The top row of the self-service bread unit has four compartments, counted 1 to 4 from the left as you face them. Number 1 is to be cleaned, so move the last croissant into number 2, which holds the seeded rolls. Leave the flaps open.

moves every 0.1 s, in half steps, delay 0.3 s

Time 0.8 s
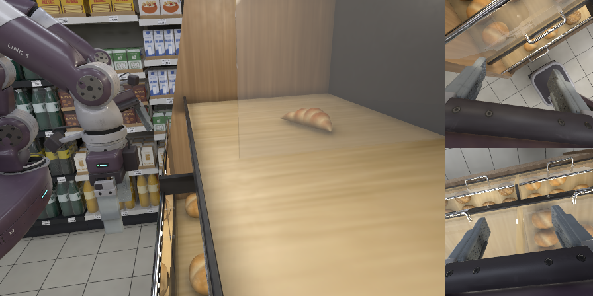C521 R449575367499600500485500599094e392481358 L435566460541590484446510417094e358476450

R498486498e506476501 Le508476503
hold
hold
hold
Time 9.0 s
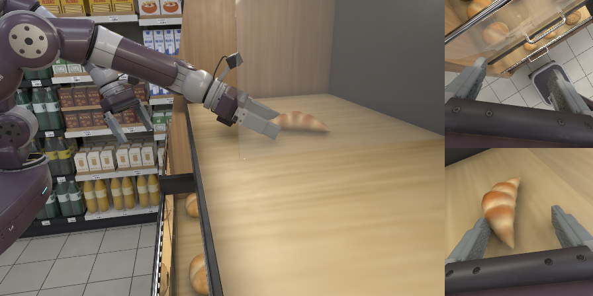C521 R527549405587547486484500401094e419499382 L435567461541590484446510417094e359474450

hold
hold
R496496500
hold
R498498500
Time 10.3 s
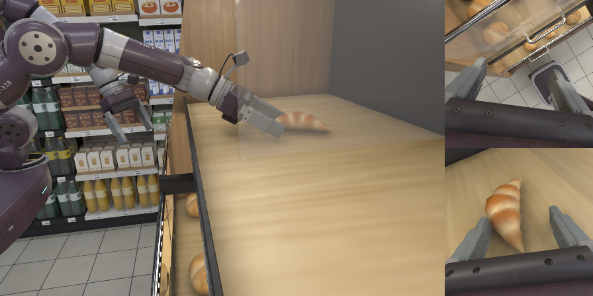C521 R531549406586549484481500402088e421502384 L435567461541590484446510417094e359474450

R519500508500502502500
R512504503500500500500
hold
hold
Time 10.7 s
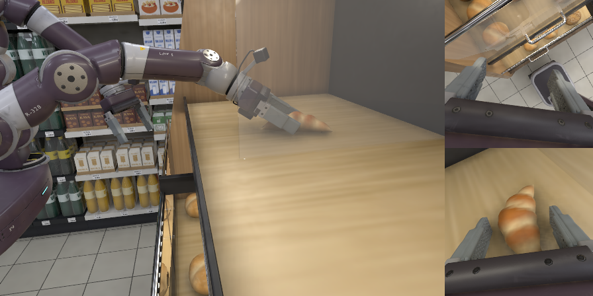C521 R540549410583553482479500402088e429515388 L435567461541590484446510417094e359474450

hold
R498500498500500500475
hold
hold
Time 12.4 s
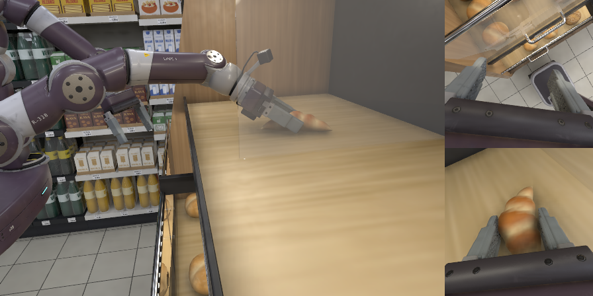C521 R541550411583553482479500402057e432519389 L435567461541590484446510417094e359474450

hold
R496498498500500498497
R496498498500500498496
hold
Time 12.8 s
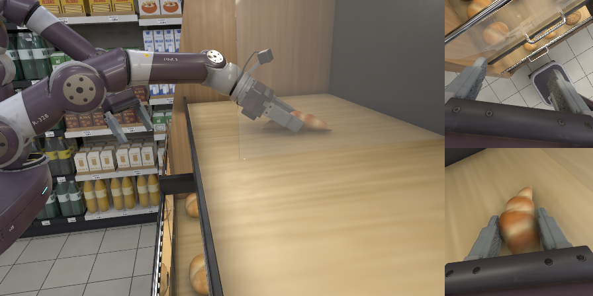C521 R541550411583554482479500402055e432520389 L435567461541590484446510417094e359474450

R498496498
R498486498
R494474497
R484462501500500498500
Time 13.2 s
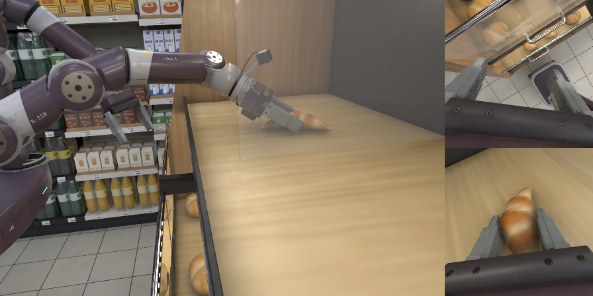C521 R541550411583553482479500402052e431519389 L435567461541590484446510417094e359474450

R476456502501500494500
R474458504499500494500
R476468502499500494500
R484482501
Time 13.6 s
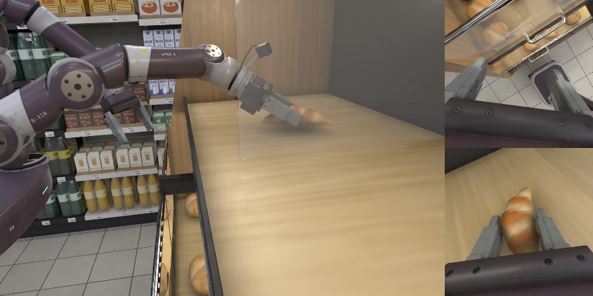C521 R539544411584552482479500402051e429515388 L435567461541590484446510417094e359474450

hold
hold
hold
hold
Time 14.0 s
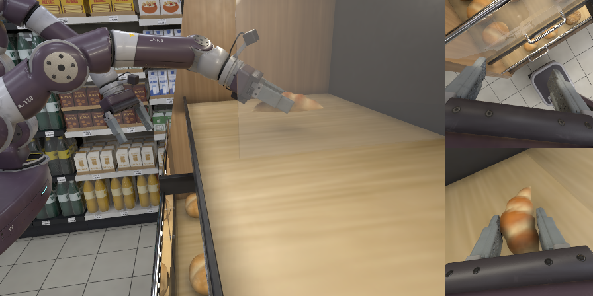C521 R536539412585549482480500402052e426510388 L435567461541590484446510417094e359474450

hold
hold
R496496496
hold
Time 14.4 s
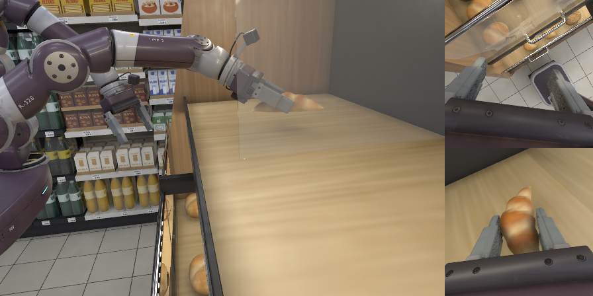C521 R536539412585549482479500402051e426510388 L435567461541590484446510417094e359474450

hold
hold
R474494496
R448490493498502498500
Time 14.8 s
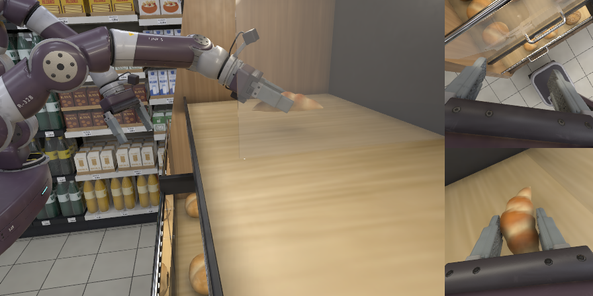C521 R536539412585549482479500402051e426510388 L435567461541590484446510417094e359474450

R425488489496504496500
R409488483496504496500
R400488479496504496500
R396490474497504494500
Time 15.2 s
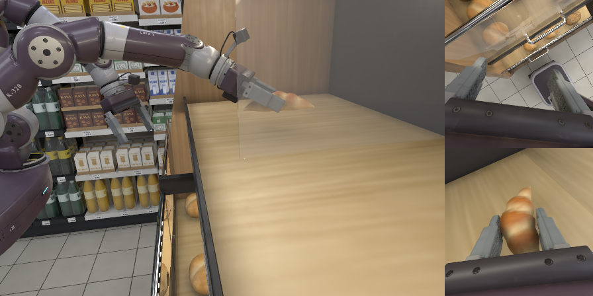C521 R529538411586548481479499402051e421504387 L436567461541590484446510417094e359474450

R397490468499504494500
R397492460498502496500
R402494451
R409498439
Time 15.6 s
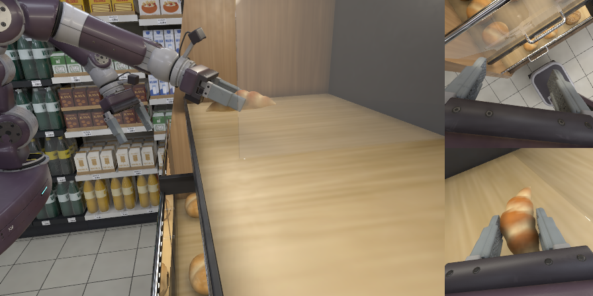C521 R508536407588542479477498403052e406489382 L435567461541590484446510417094e359474450

R423502422502500504500
R438506408503498506500
R459506398503498508500
R480502394501498508500e452482451
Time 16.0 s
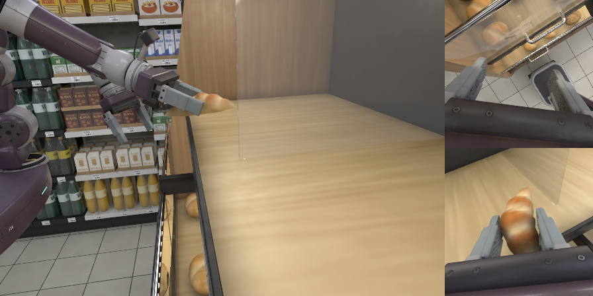C521 R488535396589541479477498403052e390480372 L435567461541590484446510417094e360474450

R504496392500498504500e467488465
R522492394498498498500e486496479
R542492399494502495500e511502489
R559494411492504497500e539506496
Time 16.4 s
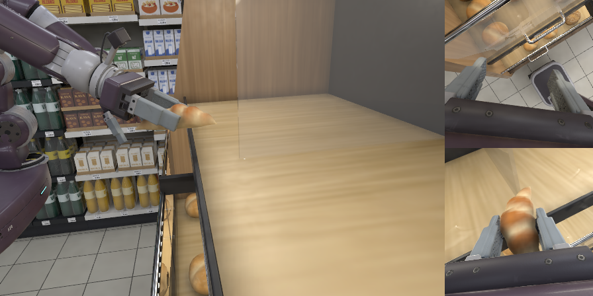C521 R481536375587545482480500402051e378475360 L435567460541590484446510417094e360474450

R577500427494506501500e564510500
R590506442496506504500e580516499
R597512455497506506500
R598516465499504508500
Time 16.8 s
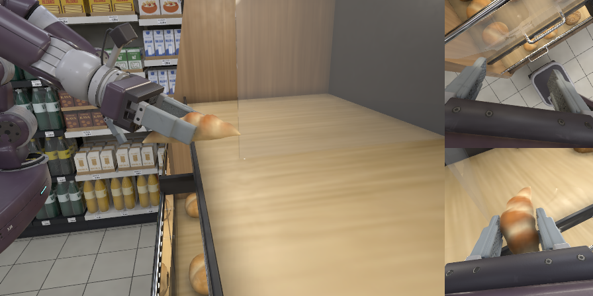C521 R491535355588544481480497402052e379475357 L435567460541590484446510417094e360474450

R589516472503504510500
R576516477507502513500
R564516482509496513500
R553520487511494511500
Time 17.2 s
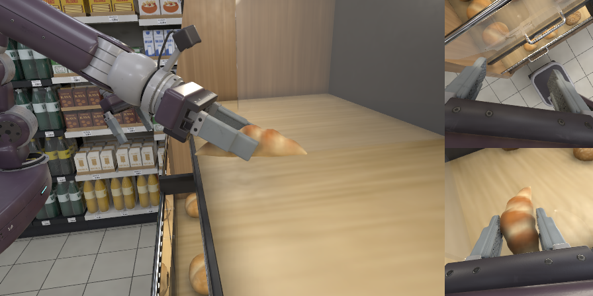C521 R514539345583550478477495403051e403481356 L436567460541590484446510417094e360474450

R541524490507494507500
R531528493
R518526498
R508518501
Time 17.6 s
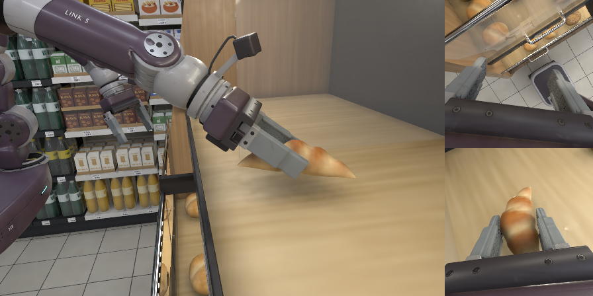C521 R526544342579559483480500402051e415488353 L435567460541590484446510417094e359474450

R500508500
hold
hold
R498498500
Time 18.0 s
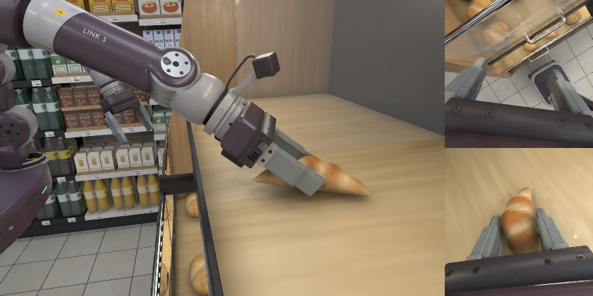C521 R529549342579559484480500402051e418491353 L435567460541590484446510417094e360474450

hold
hold
R498498502
R498498502
R498498502
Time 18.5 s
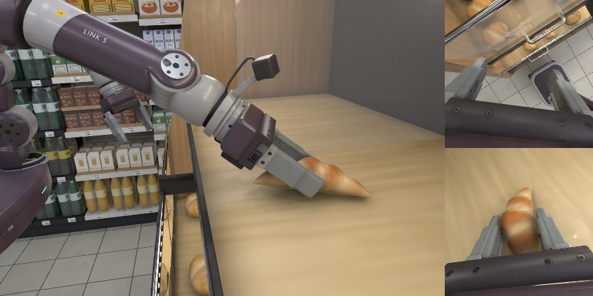C521 R529549342579559484480500402051e418491353 L435567460541590484446510417094e360474450

hold
hold
R498498500500500500528
hold
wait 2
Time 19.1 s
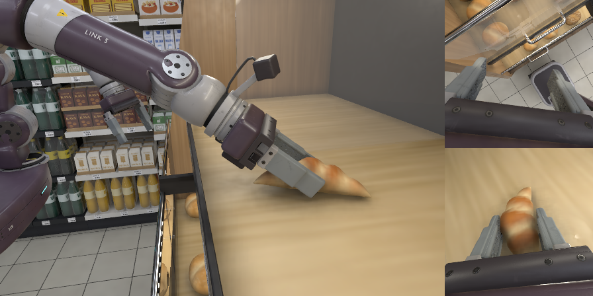C521 R530549342579559484480500402051e418491353 L435567460541590484446510417094e360474450

R492494501
R482480504
R467466507
R449456507500500498500
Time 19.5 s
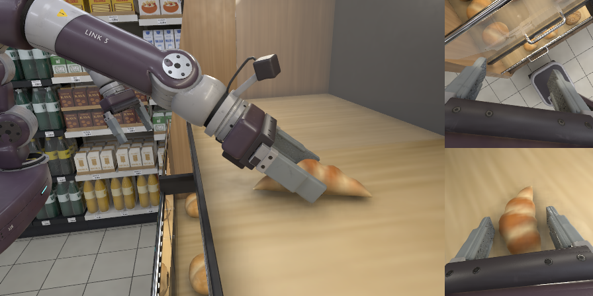C521 R529549342579559484480500402079e418491353 L435567460541590484446510417094e360474450

R431456508500500496500
R411470506498502496500
R399484505499500494500
R399492505499500492500
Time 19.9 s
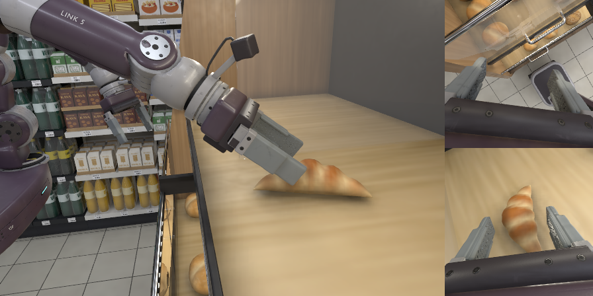C521 R522542343580558484480500402079e412486353 L435567460541590484446510417094e360474450

R403496505501500494500
R415498504500500496500e424486501
R428500501500500496500e436488500
R444502501498500498500e448492499
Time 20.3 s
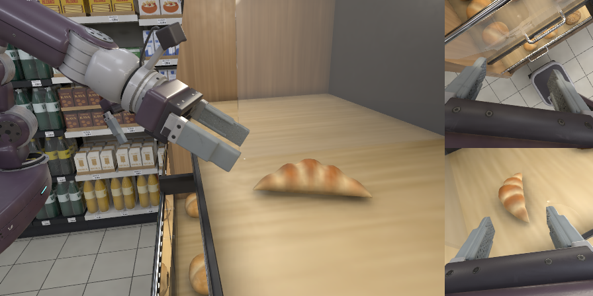C521 R501538344583553483480500402079e393478354 L435567460541590484446510417094e360474450

R458500500498500498500e460496500
R476500498e478498500
Re496498500
hold
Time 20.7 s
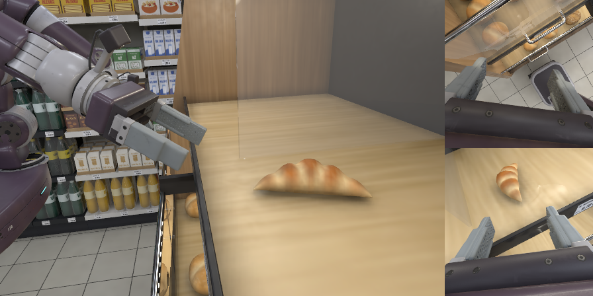C521 R486537345585550483480500402079e376475354 L435567460541590484446510417094e360474450

R500502500
hold
hold
hold
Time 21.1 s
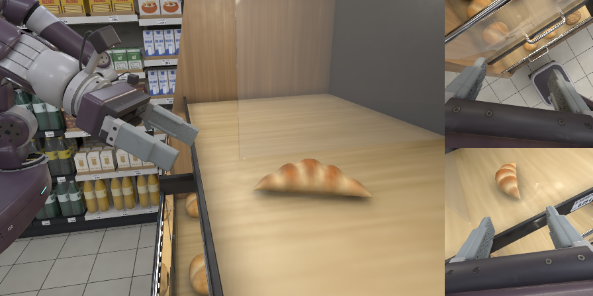C521 R486538344585550483480500402079e376475354 L435567460541590484446510417094e360474450

hold
hold
hold
hold
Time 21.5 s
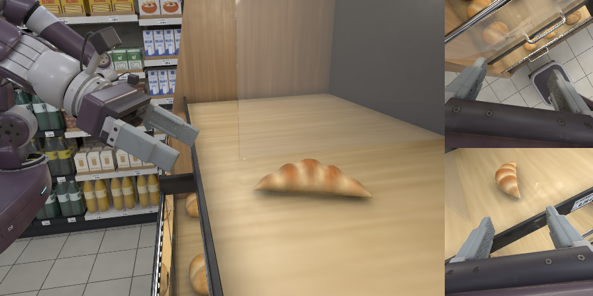C521 R486538344585550483480500402079e376475354 L435567460541590484446510417094e360474450

hold
hold
hold
hold
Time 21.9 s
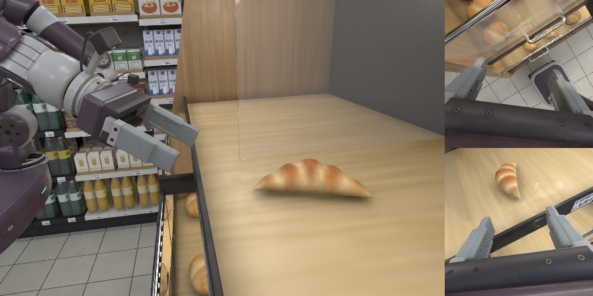C521 R486538344585550483480500402079e376475354 L435567460541590484446510417094e360474450

done
